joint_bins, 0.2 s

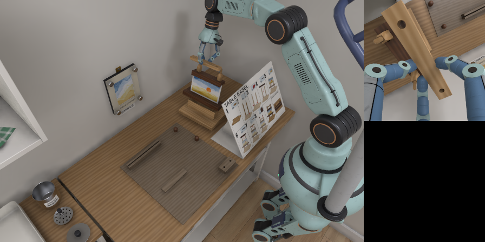R joints 30 38 61 18 82 -52, 550 -229 1120, 5 28 -96, 94 30 14, 27, tips 0 -20 145, 23 13 146, -16 6 143. Torso joints 308. Base. Camera 185 776 1862, 30 -61 -73, -91 -42 -2

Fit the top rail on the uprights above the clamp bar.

130 130 126 128 129 126 21 128 128 128 128 128 128 128 129 129 128 128 128 128
